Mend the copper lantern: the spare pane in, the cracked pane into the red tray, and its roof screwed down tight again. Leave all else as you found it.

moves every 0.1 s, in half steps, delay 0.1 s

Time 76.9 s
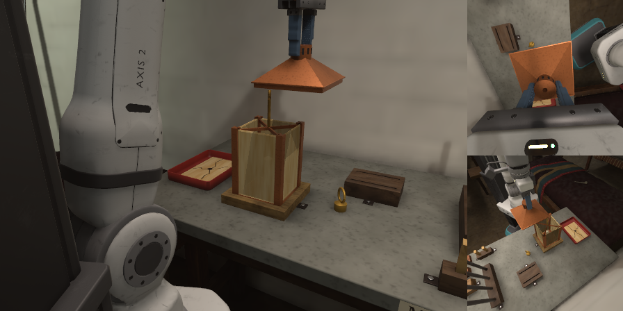C520 R531514433500600500442500419041e478463358

R442514571
R464532547
R483538523
R495528507
hold
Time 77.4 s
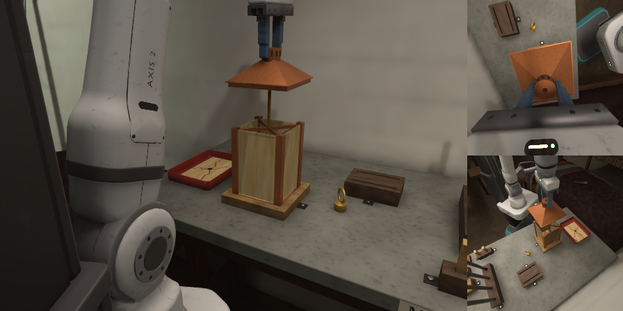C520 R520519446500600500441500419041e478465363

hold
hold
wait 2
R502524499
R502550499
R500568500
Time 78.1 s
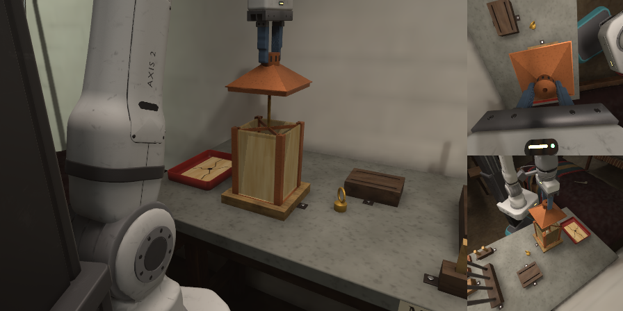C520 R520522447500600500441500419041e478465363

R500566500
R499558498
R500548500
R500540500
R500536500
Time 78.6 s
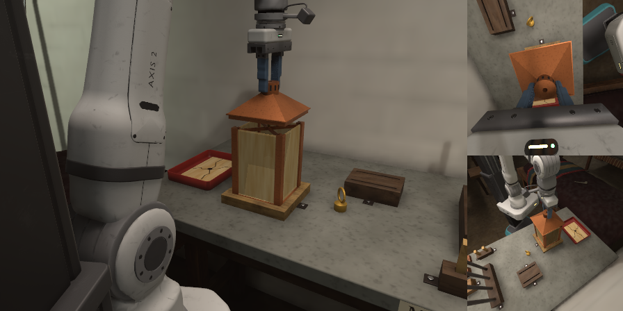C520 R520539446500600500441500419041e479465364

R500530500
R500524500
R500512500
hold
hold
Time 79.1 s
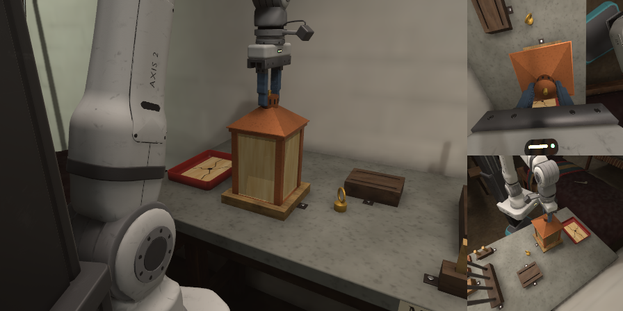C520 R520544446500600500441500419041e479465365

R500504500500500500515
hold
hold
hold
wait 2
R500484500
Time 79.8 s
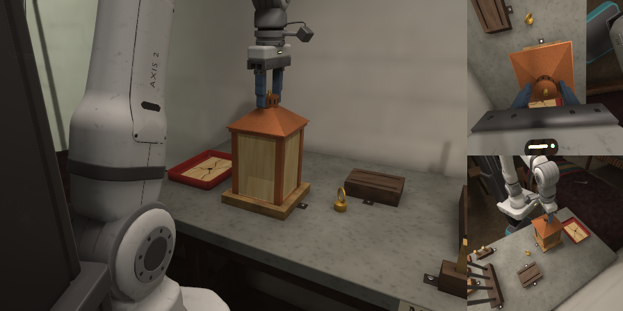C520 R520545446500600500441500419056e479465365

R500458500
R500440494
R502440487
R516464476500502500500
R537496460500504500500
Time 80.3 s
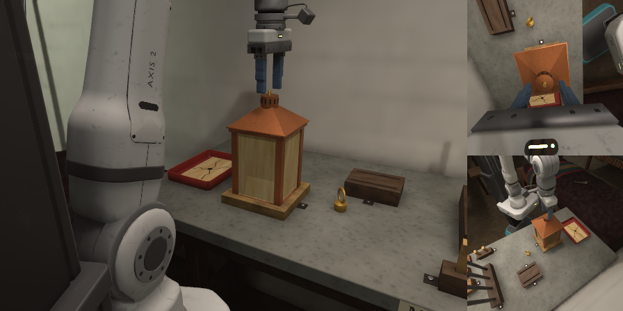C520 R520535445500600500441500419056e478465363

R558530450500506500497
R570554450500508500500
R576570453500508500500
R578580459500508500500
R576584463500508500500
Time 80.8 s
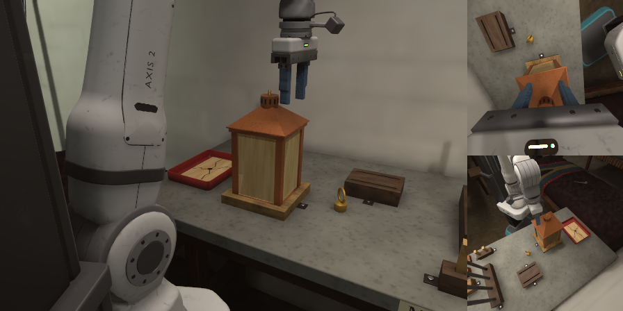C520 R536545433500600500436500423053e483465361

R575588470499508498500
R571592475499506498500
R568594481500506497500
R563596490502508499500
R555598500500508500500
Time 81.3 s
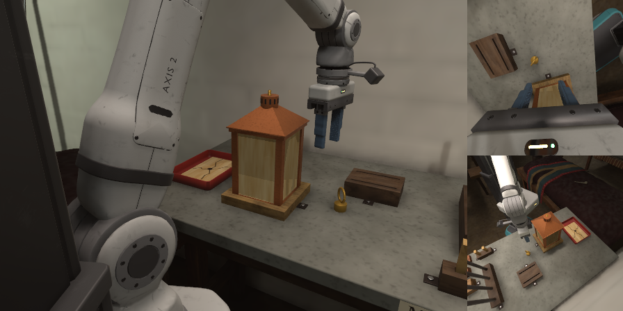C520 R554568426500600500432500427053e496470368

R545588509500506500500
R530570514499504498500
R516542513500504497500
R507520508
hold
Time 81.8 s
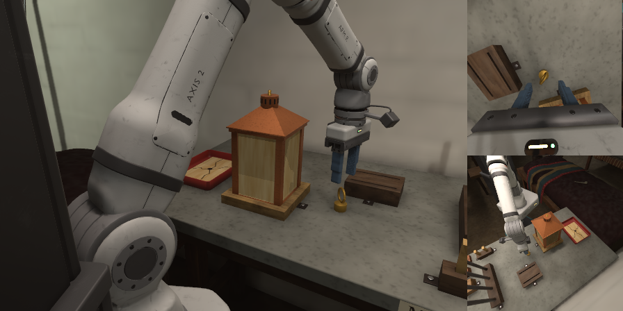C520 R563586429500600500428500430053e505476375

hold
hold
R498518501
R498540501
R500562503
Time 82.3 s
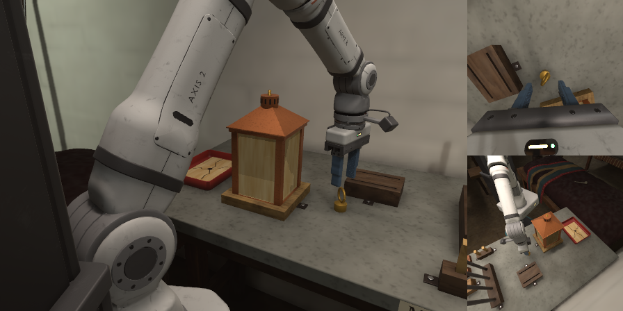C520 R562589429500600500428500431053e506477376

R500568503
R498562501
R500550500
R500536500
R500526500
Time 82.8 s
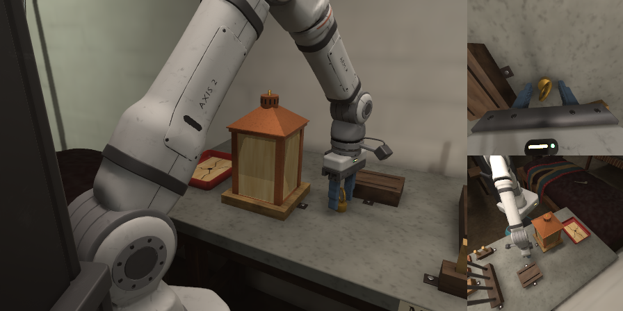C520 R562602429500600500428500431053e510482380

R500514500
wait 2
R500498500500500500460
R500500500500500500460
R500500500500500500460
hold
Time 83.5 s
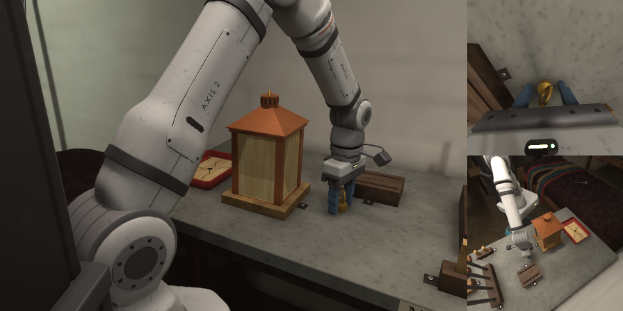C520 R562605429500600500428500431053e512483382

R500498500500500500460
R500498500500500500465
hold
hold
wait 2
R499474498500498500500
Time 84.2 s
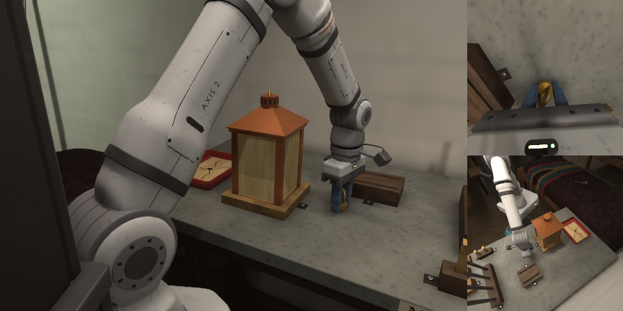C520 R562605429500600500428500431029e512483382

R496444498500496500500
R489414494500486500500
R479400491500478500500
R471392494500472500500
R461392497500472500500
